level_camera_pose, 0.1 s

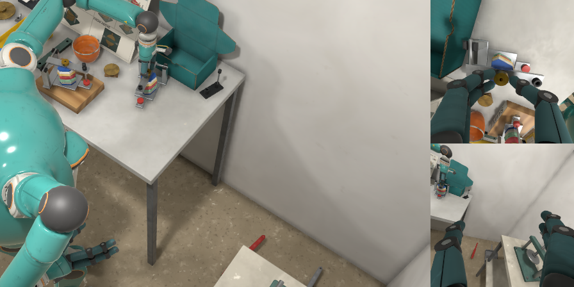R -173 1282 575, 73 9 67, 61 -52 -60, 126, tips 0 -75 146, 12 74 147, -12 74 147. L -98 1509 1320, -1 100 1, -18 1 -98, 24, tips 0 21 145, 12 -20 146, -12 -20 146. Base. Camera 1629, 8 83 56, 100 -10 0
R457820394573509567561448440126t500500500i500500500m500500500 L476877580499600501482501402024t500500500i500500500m500500500 B500500500

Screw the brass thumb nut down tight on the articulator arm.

R457821394 L476877580500600501533501406026t500502500i500499500
